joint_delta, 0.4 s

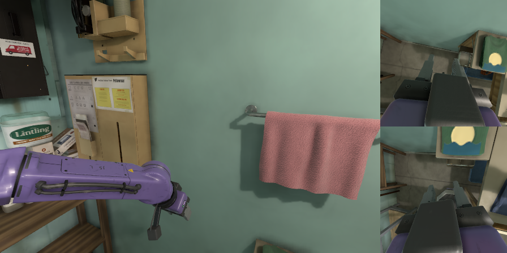R joints 98 41 98 128 -69 -98 106, 427 -37 1013, 38 24 -89, 24 -96 -16, 47. L joints 168 36 16 116 -55 -46 57, 551 270 1066, 57 0 -82, -1 -100 0, 47. Torso joints 699. Base. Head 25 15. Camera 135 39 1465, 87 41 -26, 42 -91 0

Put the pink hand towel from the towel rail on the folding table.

R500497501497501501495500 L503498496501499500504500 B503500477
